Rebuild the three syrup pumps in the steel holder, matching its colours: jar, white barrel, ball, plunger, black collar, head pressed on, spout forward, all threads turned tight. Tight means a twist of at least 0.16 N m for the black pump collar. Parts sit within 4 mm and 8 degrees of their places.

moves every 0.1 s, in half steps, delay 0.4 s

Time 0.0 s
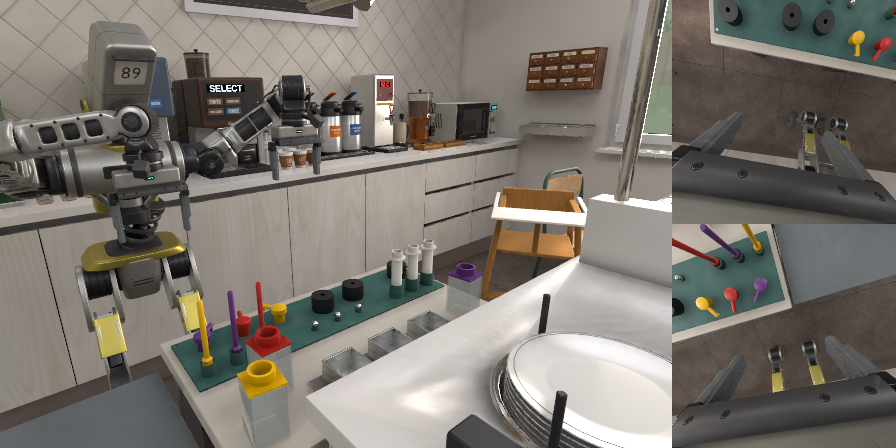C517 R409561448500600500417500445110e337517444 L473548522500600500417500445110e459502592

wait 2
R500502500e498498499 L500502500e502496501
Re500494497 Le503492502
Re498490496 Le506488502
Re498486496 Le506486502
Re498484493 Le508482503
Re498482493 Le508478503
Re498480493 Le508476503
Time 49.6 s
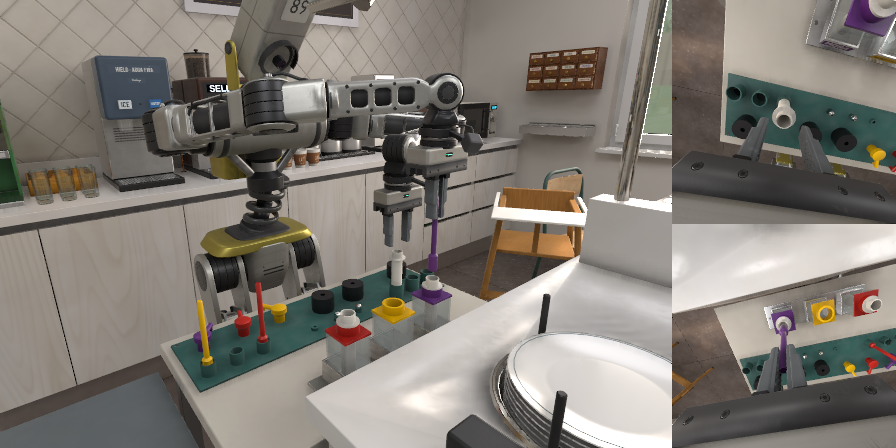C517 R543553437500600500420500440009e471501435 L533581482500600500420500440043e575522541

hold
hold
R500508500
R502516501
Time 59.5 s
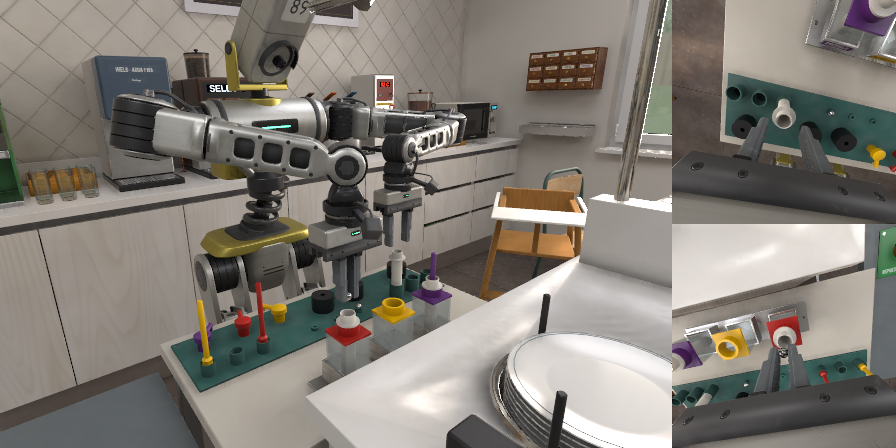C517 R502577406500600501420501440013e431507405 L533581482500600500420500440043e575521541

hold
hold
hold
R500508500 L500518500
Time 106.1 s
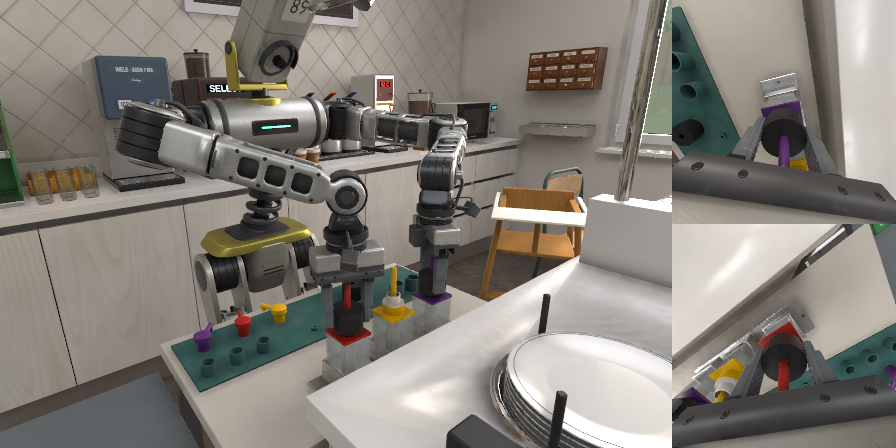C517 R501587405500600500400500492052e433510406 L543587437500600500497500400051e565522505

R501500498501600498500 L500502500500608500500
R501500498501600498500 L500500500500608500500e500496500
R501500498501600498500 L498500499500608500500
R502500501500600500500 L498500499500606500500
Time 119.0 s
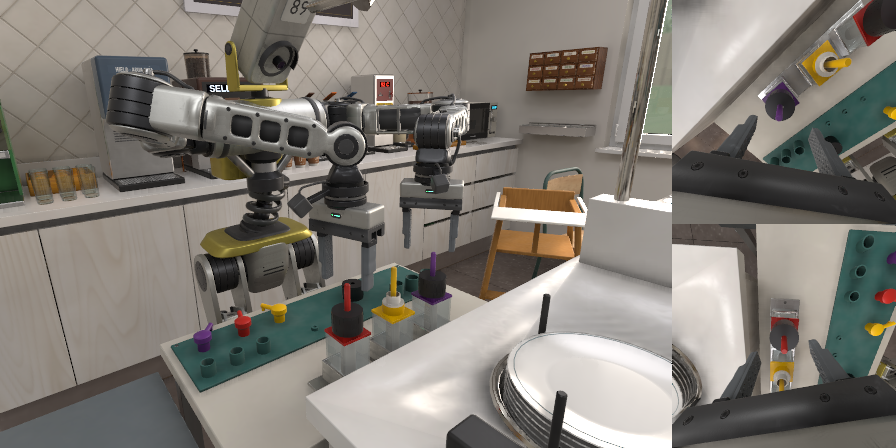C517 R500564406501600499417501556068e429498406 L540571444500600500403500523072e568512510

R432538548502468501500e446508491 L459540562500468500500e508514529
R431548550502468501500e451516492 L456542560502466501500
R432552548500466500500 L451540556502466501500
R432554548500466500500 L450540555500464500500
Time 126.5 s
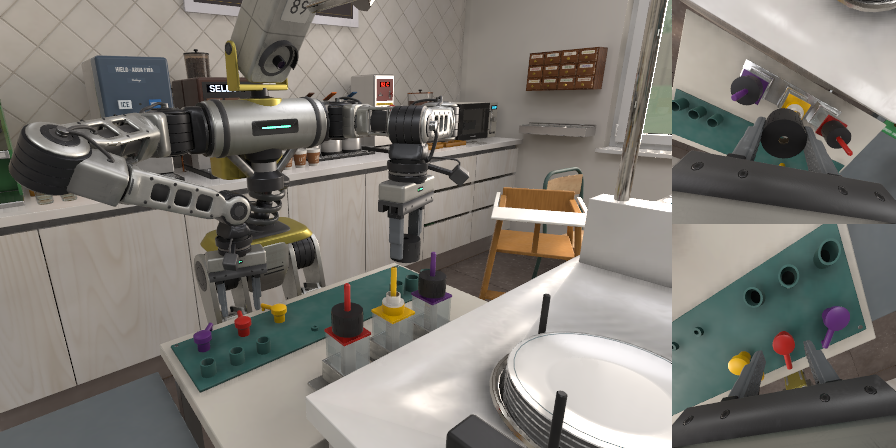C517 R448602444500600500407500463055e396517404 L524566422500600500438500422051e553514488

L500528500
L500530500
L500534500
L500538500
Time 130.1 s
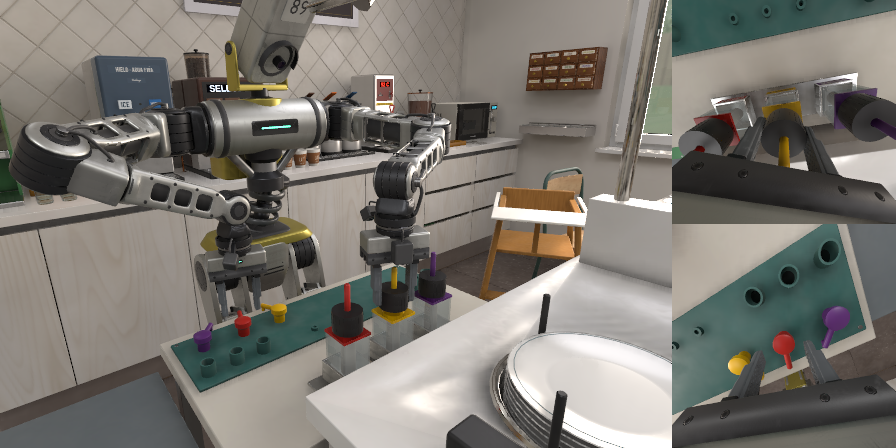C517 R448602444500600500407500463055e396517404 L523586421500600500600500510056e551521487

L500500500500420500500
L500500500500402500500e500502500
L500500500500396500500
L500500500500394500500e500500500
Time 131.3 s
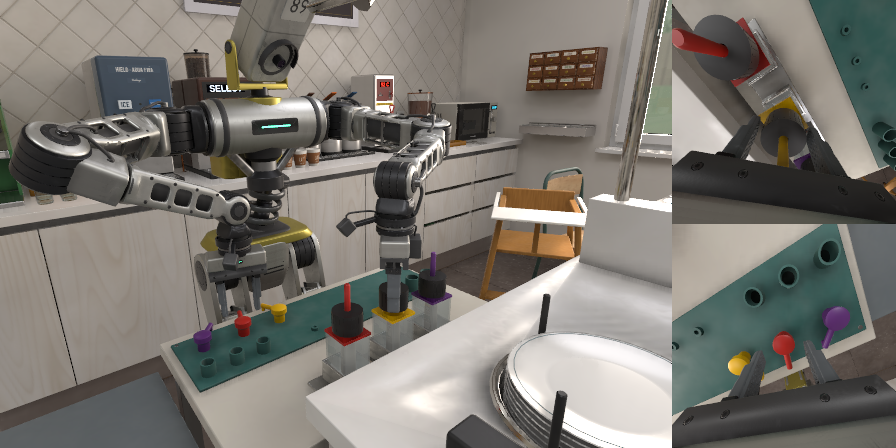C517 R448602444500600500407500463055e396516404 L523586421500600500494500600064e551521487

L500500500500392500500e500500500
L500500500500394500500
L500500500500396500500
L500500500499394502500e502500501
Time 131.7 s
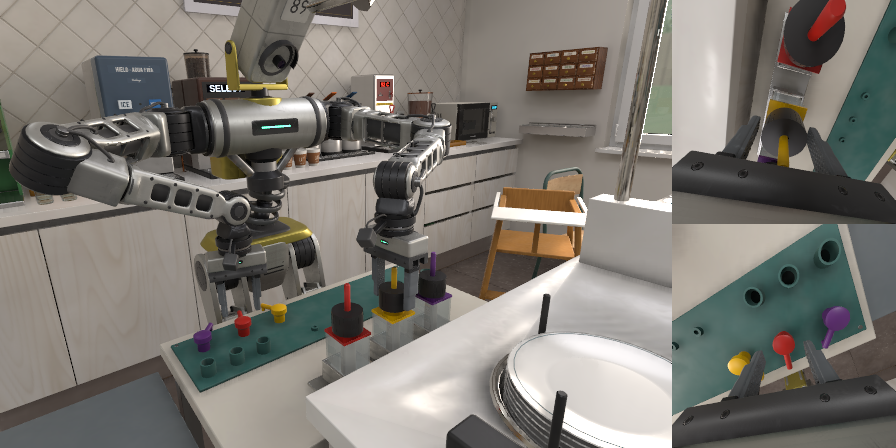C517 R448602444500600500407500463055e396517404 L523586421500600500419500558064e551522487

L500500500500392500500
L500500500500392500500
L498500499500394500500
L500500500500394500500e498504499
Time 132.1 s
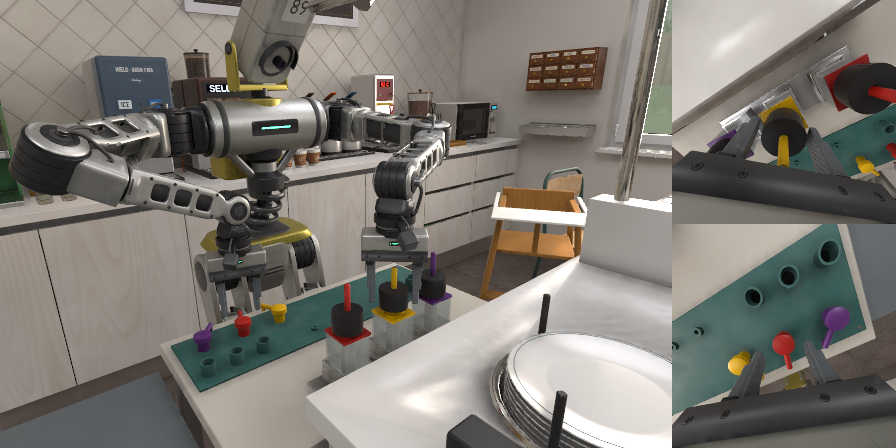C517 R448602444500600500407500463055e396517404 L523586421500600500400500493064e551522487

L500500500500394500500
L500500500499394502500e502502501
L500500500499394502500
L502500501500396500500
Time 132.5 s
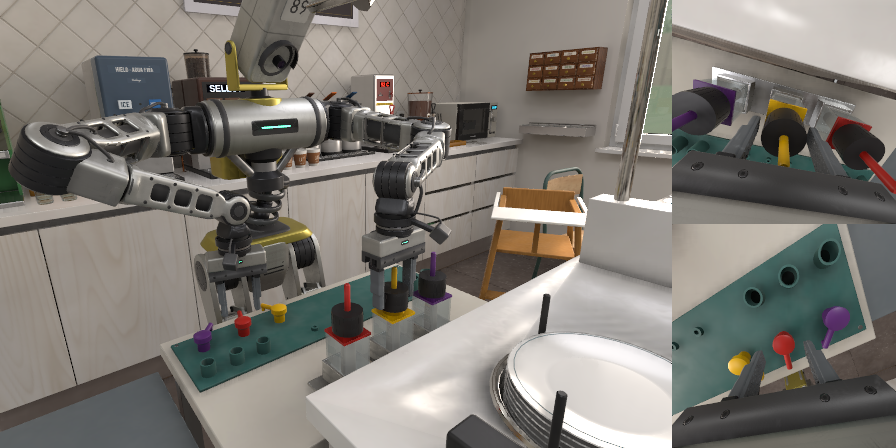C517 R448602444500600500407500463055e396517404 L523586421500600500443500418064e551523487

L500502500500412500500e500502500
L500500500500432500500
L500500500500462500500
L500500500500486500500
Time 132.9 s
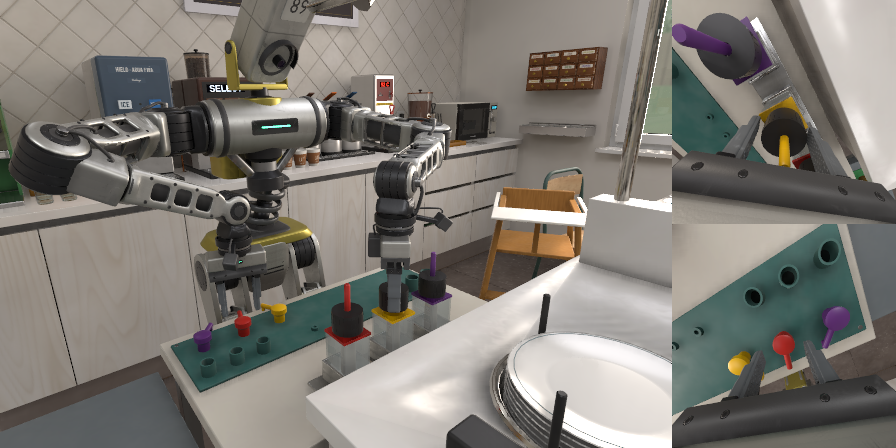C517 R448602444500600500407500463055e396517404 L523586421500600500508500400064e551524487

hold
hold
L500500500500502500483
hold
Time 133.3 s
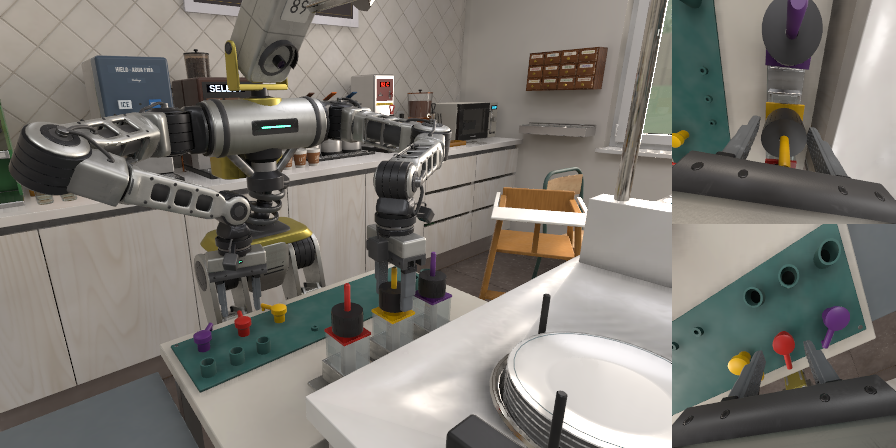C517 R448602444500600500407500463055e396517404 L523586421500600500548500412064e551525487

hold
hold
L500500500500504500500
L500500500500526500500
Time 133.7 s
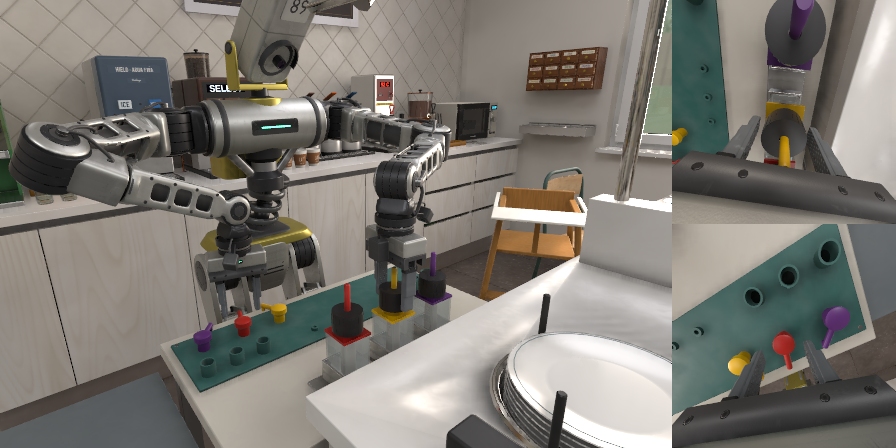C517 R448602444500600500407500463055e396517404 L523586421500600500548500412050e551525487

L500500500500552500500
L500500500500578500500e500492497
L500502500500596500500
L500502500500604500500
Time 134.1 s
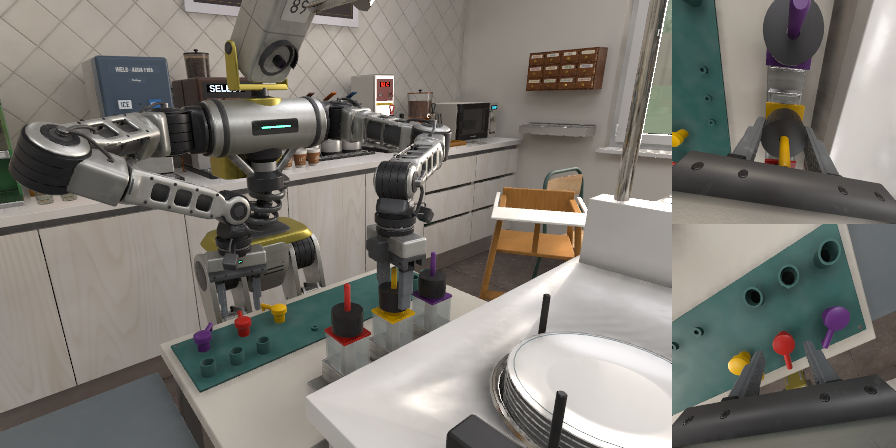C517 R448602444500600500407500463055e396517404 L523586421500600500536500407051e551525487

L500502500500608500500
L500502500500608500500e500496500
L500500500500606500500
L500500500500606500500
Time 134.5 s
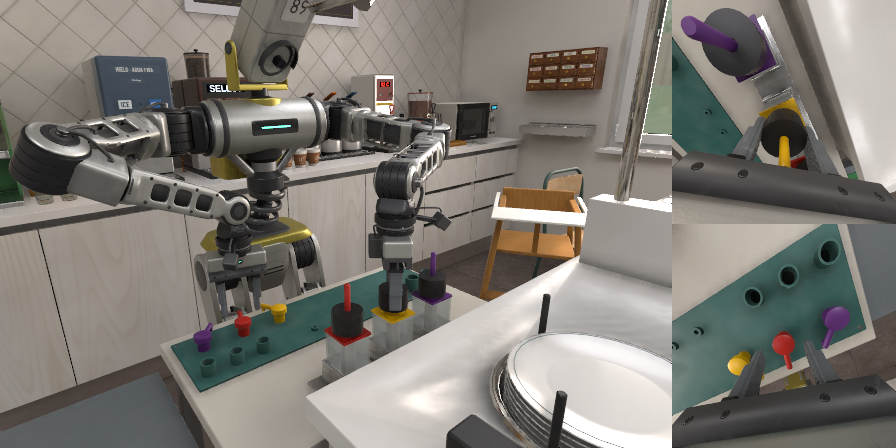C517 R448602444500600500407500463055e396517404 L523586421500600500467500406051e551524487

L500500500500608500500e502492501
L500500500500608500500
L500500500500606500500
L502502501500606500500
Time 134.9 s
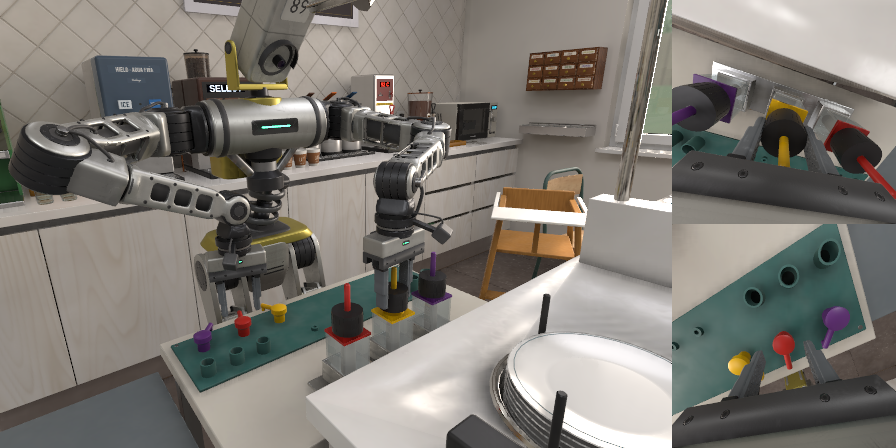C517 R448602444500600500407500463055e396517404 L523587421500600500414500449051e551523487

L502502501500606500500e500498500
L502502501500606500500
L500502500500608500500
L500502500500608500500e500494500
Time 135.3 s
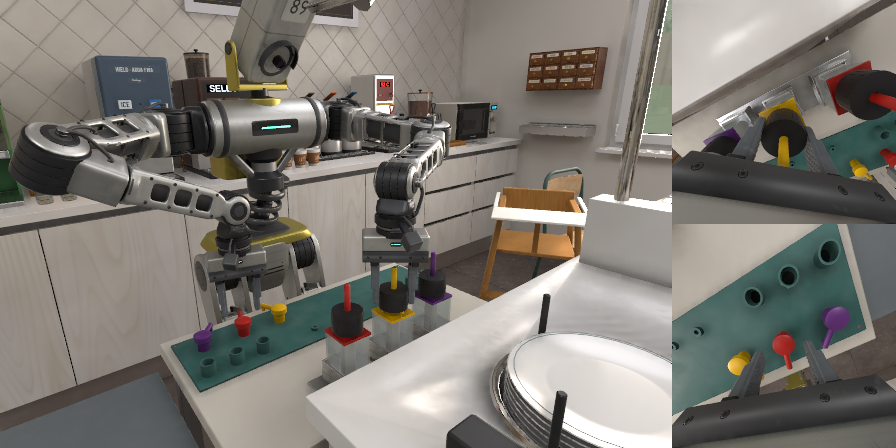C517 R448602444500600500407500463055e396517404 L522587421500600500403500526051e551523487

L500502500498606499500
L500502500498606499500
L502502501500608500500
L500502500500606500500e500496500
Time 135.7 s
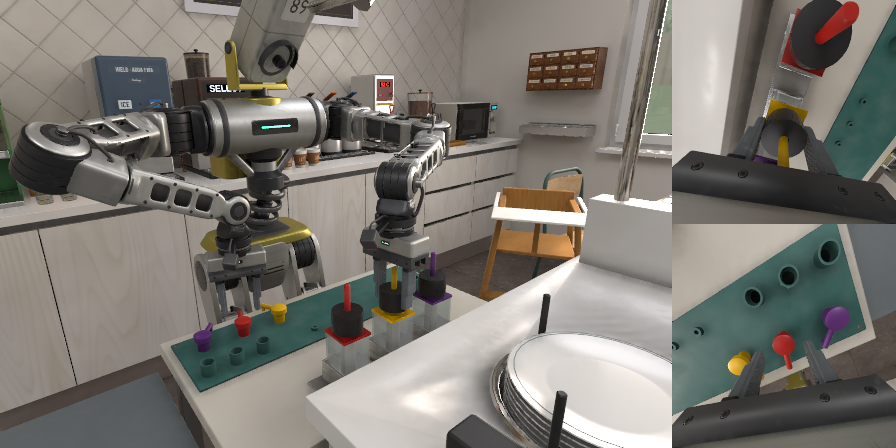C517 R448602444500600500407500463055e396517404 L522587421499600500451500587051e551522487

L500502500500606500500
L500502500500608500500
L500502500500608500500
L500502500500606500500e500494500
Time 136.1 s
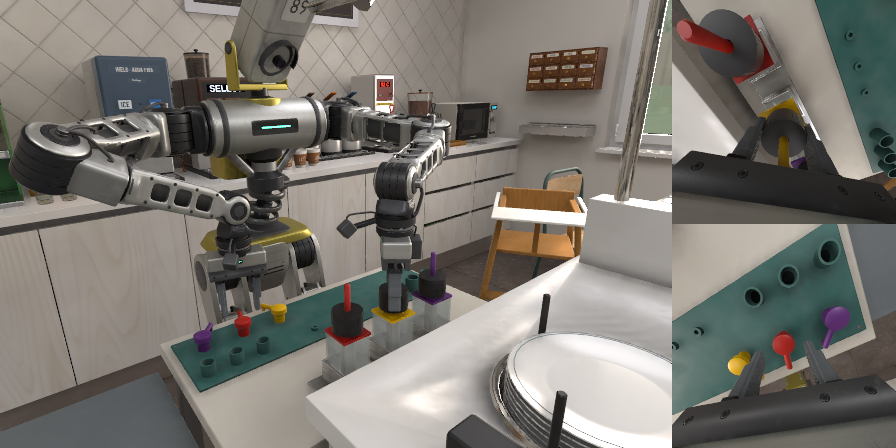C517 R448602444500600500407500463055e396517404 L522587421500600500536500593051e551521487

L500502500500602500500
L501502498500588500500
L501502498500570500513
L500502500500540500500
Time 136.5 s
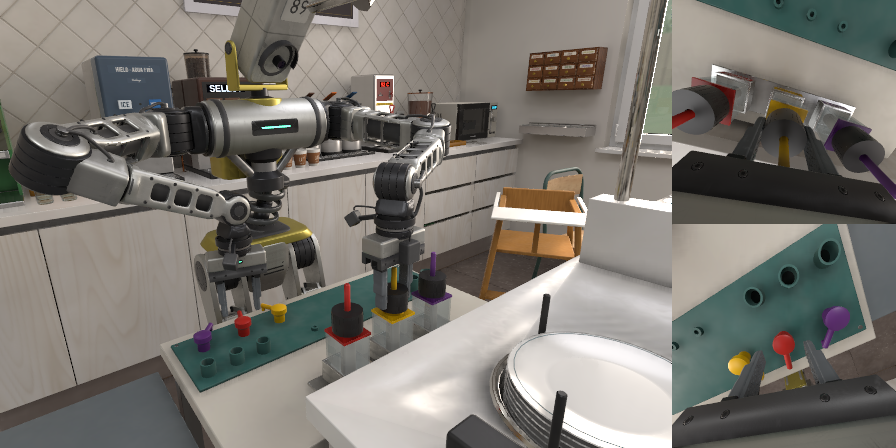C517 R448602444500600500407500463055e396517404 L522587421500600500592500540051e551521487

L500500500
hold
L500498500500494500500
L500500500500474500500
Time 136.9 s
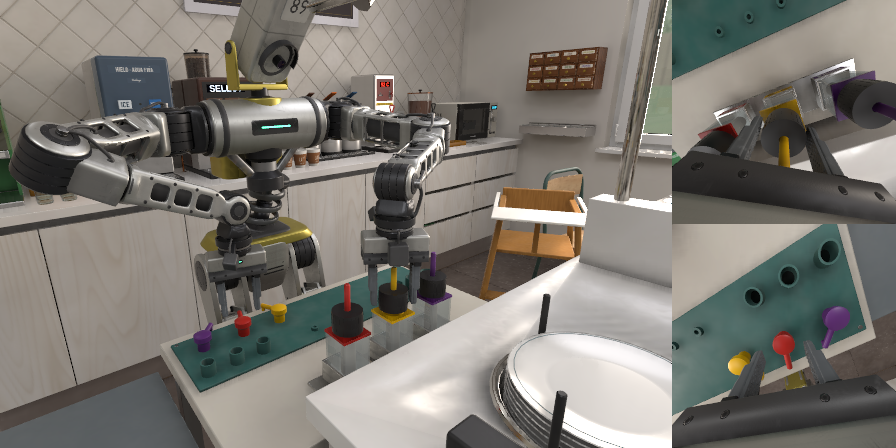C517 R448602444500600500407500463055e396517404 L523587421500600500600500499064e551521487

L500500500500448500500e500498500
L500500500500422500500
L500500500500404500500
L500502500500394500500e500498500
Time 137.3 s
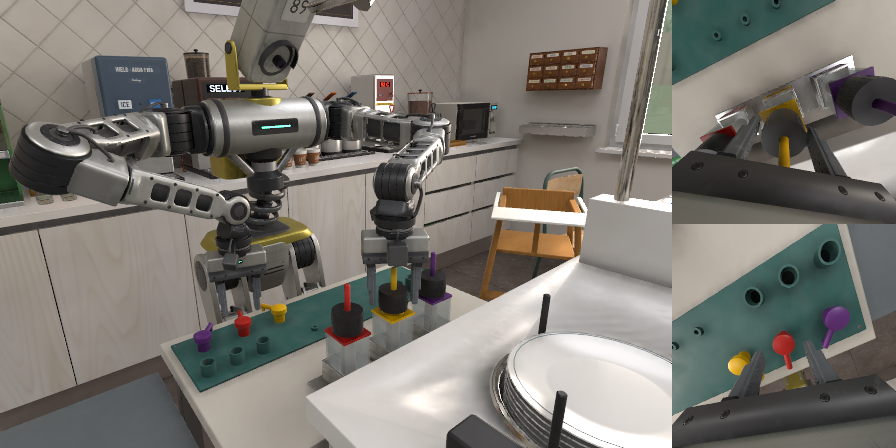C517 R448602444500600500407500463055e396517404 L522587421500600500599500512064e551521487

L500500500500392500500
L500498500500394500500
L500500500500394500500
L500500500500392500500e500502500
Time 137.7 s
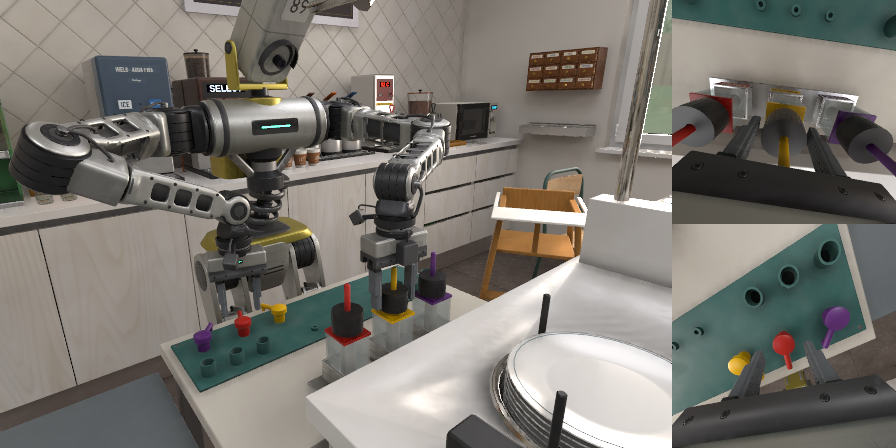C517 R448602444500600500407500463055e396517404 L523587421500600500567500574064e551521487

L500500500500392500500
L500500500500394500500e500500500
L500500500500394500500
L500500500500394500500e500498500
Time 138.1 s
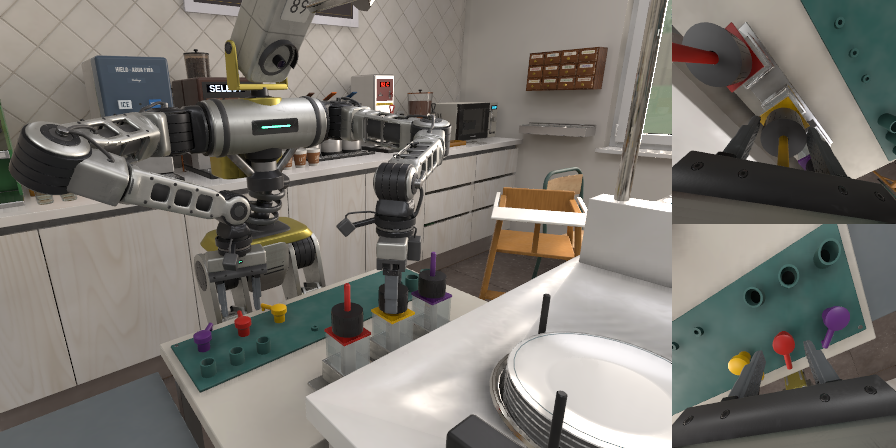C517 R448602444500600500407500463055e396517404 L523587421500600500504500600064e551522487

L500502500500394500500
L500500500500394500500
L500500500500394500500
L500500500500394500500e500500500
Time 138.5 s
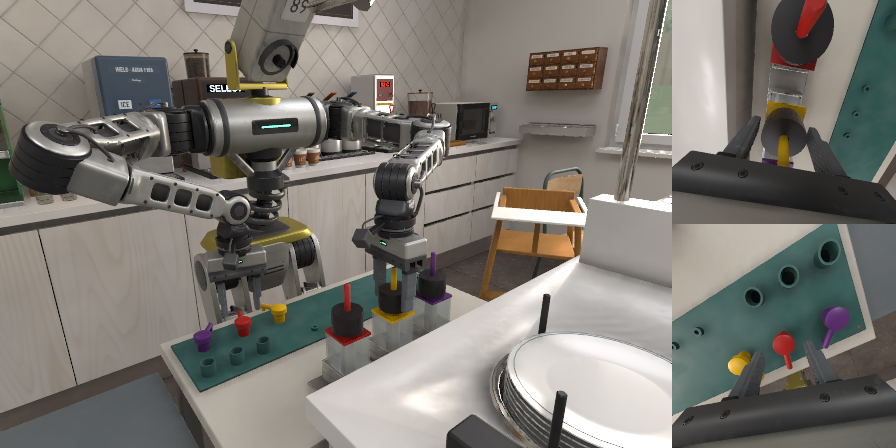C517 R448602444500600500407500463055e396517404 L523587421500600500432500573064e551522487

L500500500500394500500
L500500500500394500500
L500500500499392502500e502504501
L500500500500392500500
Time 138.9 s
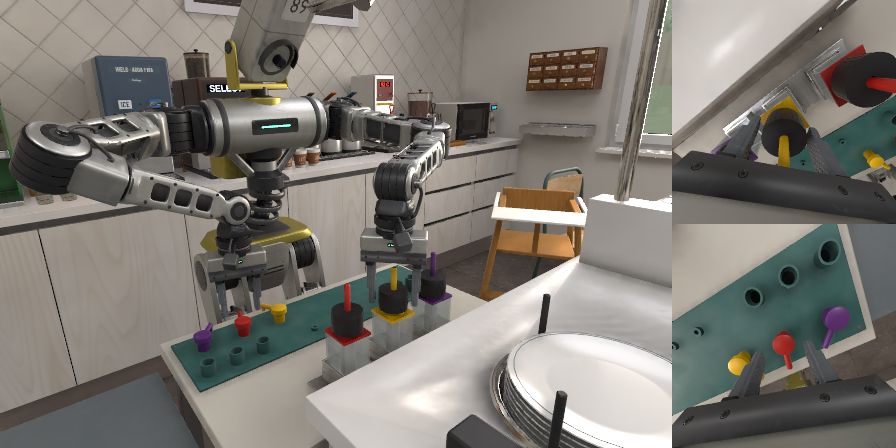C517 R448602444500600500407500463055e396517404 L523587421500600500400500493064e551523487

L500500500500394500500e500498500
L500500500500394500500
L500500500500392500500
L500500500500392500500
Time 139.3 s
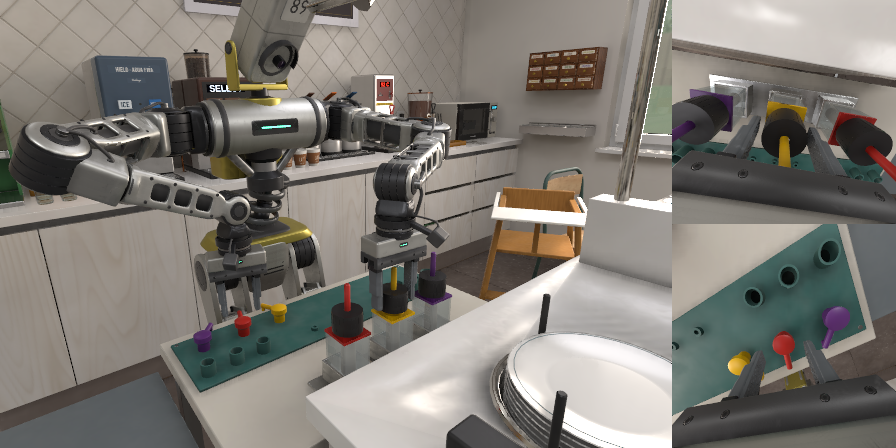C517 R448602444500600500407500463055e396517404 L523587421500600500428500430064e551524487

L500500500500398500500e500502500
L500500500499412502500
L500500500500432500500
L500500500500462500500
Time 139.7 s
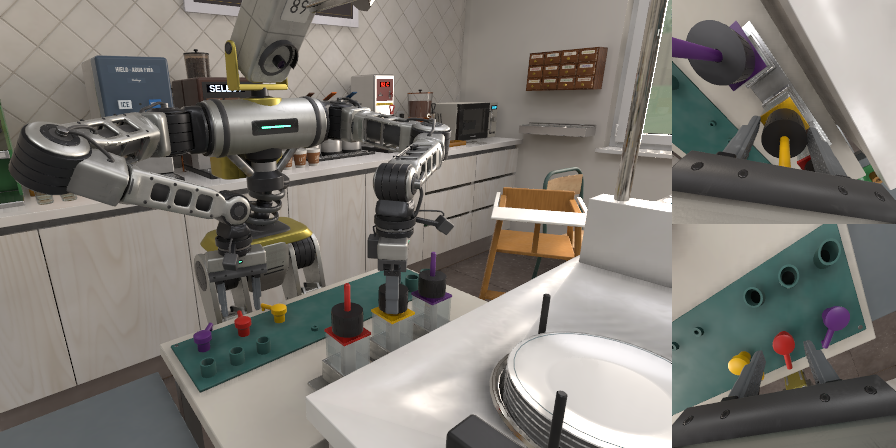C517 R448602444500600500407500463055e396517404 L523587421500600500499500400064e551525487

hold
hold
L500500500500500500484
hold
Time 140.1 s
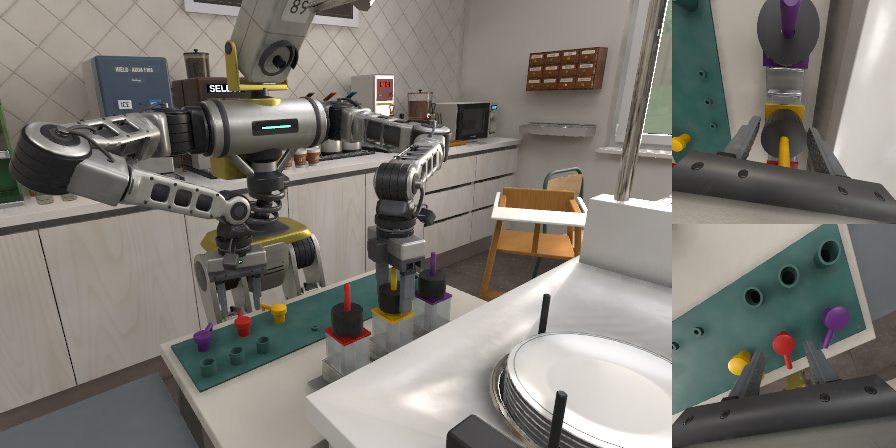C517 R448602444500600500407500463055e396517404 L523587421500600500548500412064e551525487

hold
hold
L500500500500504500500
L500500500500526500496
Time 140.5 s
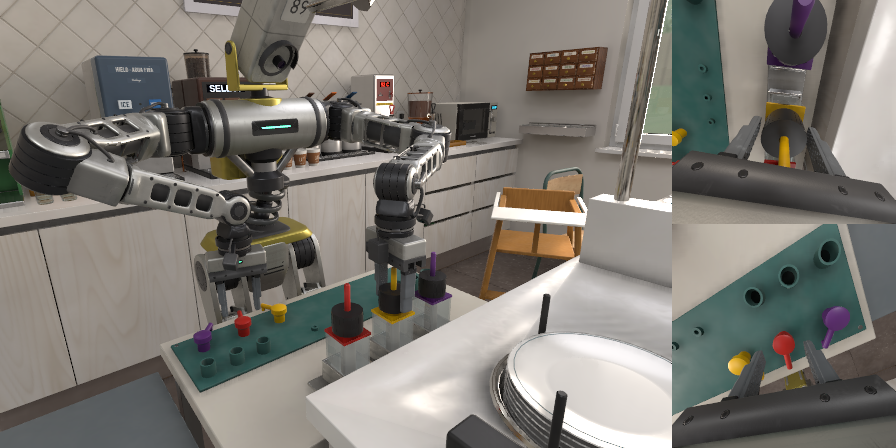C517 R448602444500600500407500463055e396517404 L523587421500600500548500412051e551525487

L500500500500554500500
L500500500500580500500e502492501
L500500500500596500500
L500500500500604500500
L500500500500606500500e502492501
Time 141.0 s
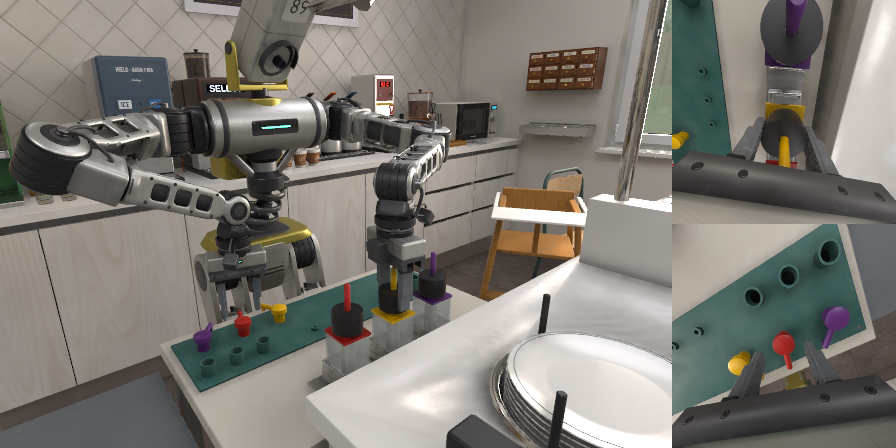C517 R448602444500600500407500463055e396517404 L523587421500600500530500405051e551525487

L500500500500606500500
L500500500500606500500
L500500500500608500500
L500500500500608500500e500494500
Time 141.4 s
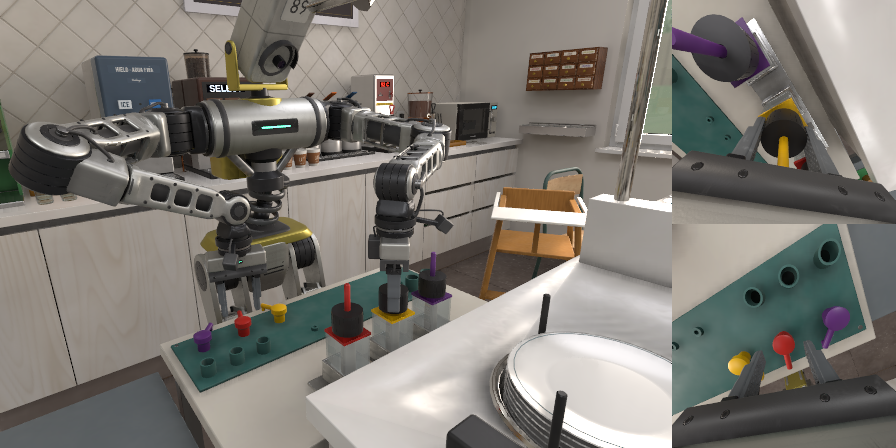C517 R448602444500600500407500463055e396517404 L523587421500600500457500410051e551524487

L499500502500608500500
L499500502500606500500
L500500500500606500500
L500500500500606500500e498496496
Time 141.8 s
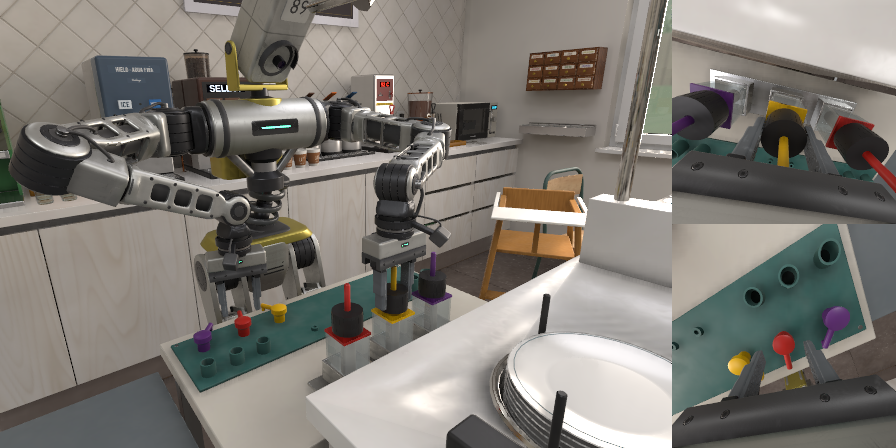C517 R448602444500600500407500463055e396517404 L523587421500600500406500467051e551523487

L500500500500606500500
L502500501500608500500
L502500501500608500500e502494501
L502502501500606500500
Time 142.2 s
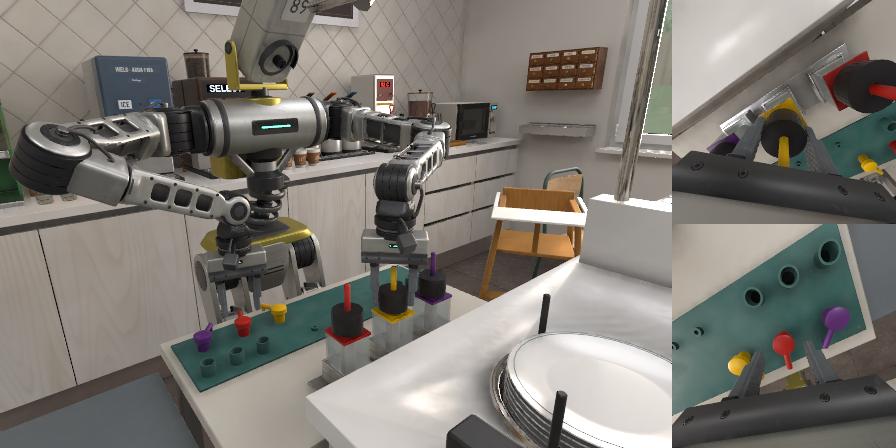C517 R448602444500600500407500463055e396517404 L523587421500600500406500535051e551523487

L500502500501606498500
L500502500500608497500
L502502501500608500500e502492501
L502500501500606500500
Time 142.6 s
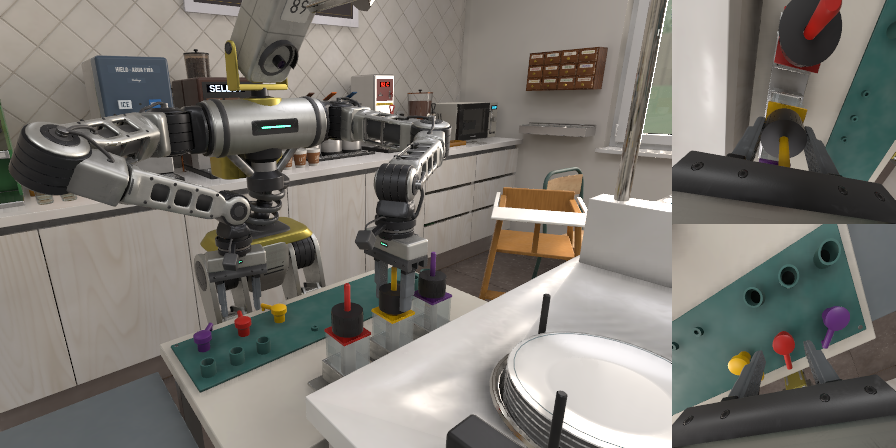C517 R448602444500600500407500463055e396517404 L523587421499600500468500595051e551522487

L500500500500606500500
L500500500500606500500
L501500498500606500500
L500500500500604500500e500494500
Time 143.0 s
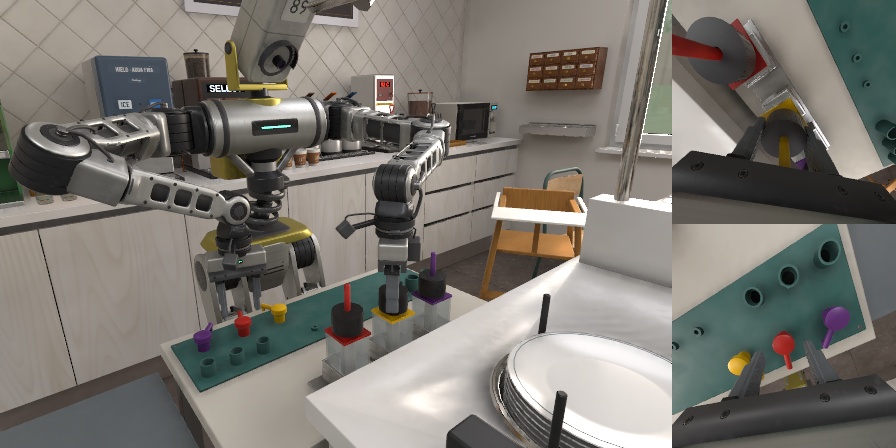C517 R448602444500600500407500463055e396517404 L522588421500600500537500593051e551521487

L500500500500590500500
L500502500500568500513
L500500500500538500500
L500500500500510500500
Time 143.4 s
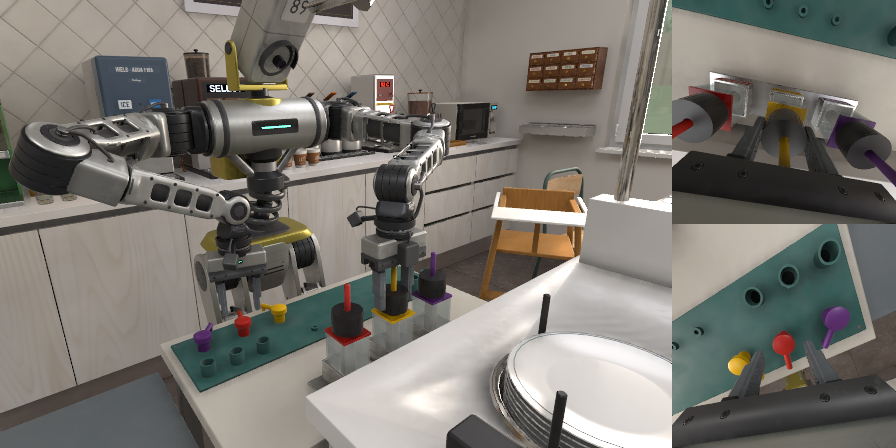C517 R448602444500600500407500463055e396517404 L522588421500600500595500531051e551521487

L500498500500476500500
L500498500500446500500
L500500500500420500500e500500500
L500500500500404500500
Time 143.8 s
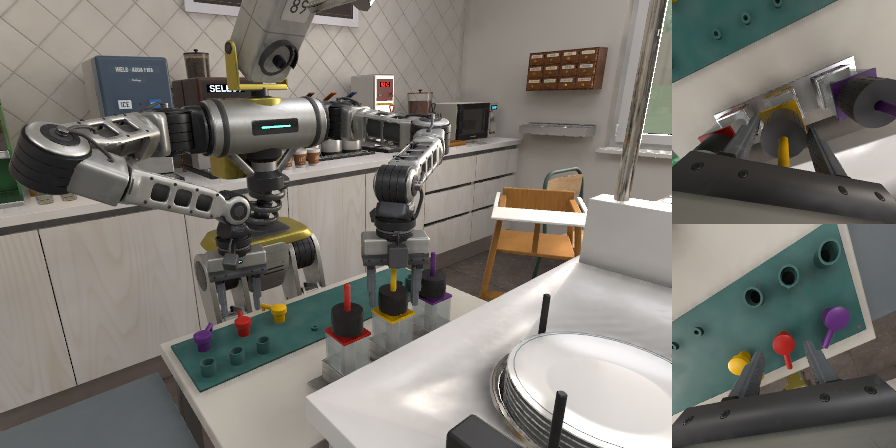C517 R448602444500600500407500463055e396517404 L522588421500600500600500499064e551521487

L500500500500396500500
L500500500500394500500e502496501
L500500500500394500500
L500500500500394500500
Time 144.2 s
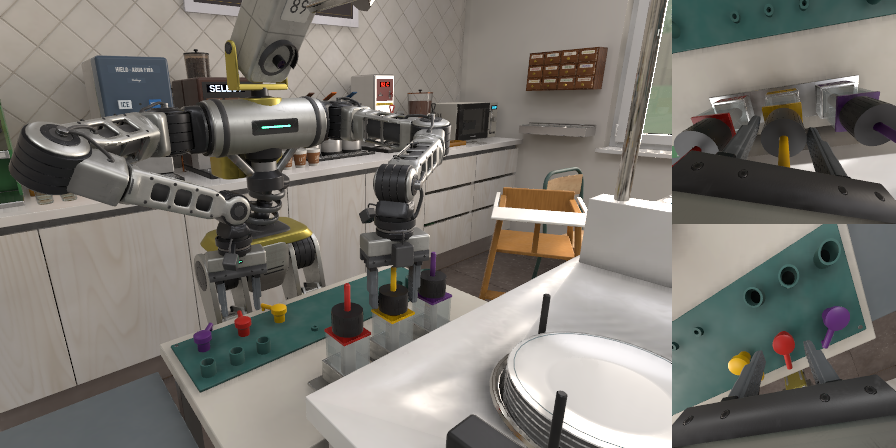C517 R448602444500600500407500463055e396517404 L523588421500600500586500551064e551521487

L500500500500392500500
L500500500500392500500e500500500
L500500500500394500500
L500500500500394500500
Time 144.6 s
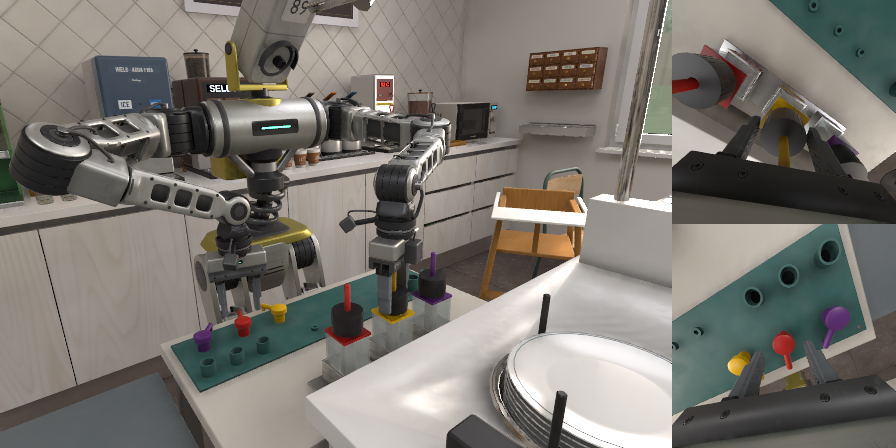C517 R448602444500600500407500463055e396517404 L523588421500600500524500597064e551522487

L500500500500392500500e500498500
L500500500500392500500
L500500500500394500500
L500500500502394501500
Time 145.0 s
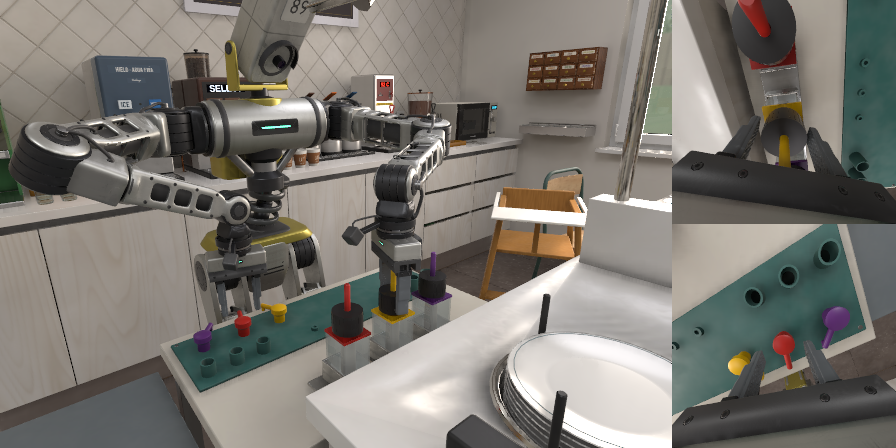C517 R448602444500600500407500463055e396517404 L523588421500600500456500590064e551522487

L500500500502394501500
L500500500500394500500e500500500
L500502500500394500500
L500500500500394500500
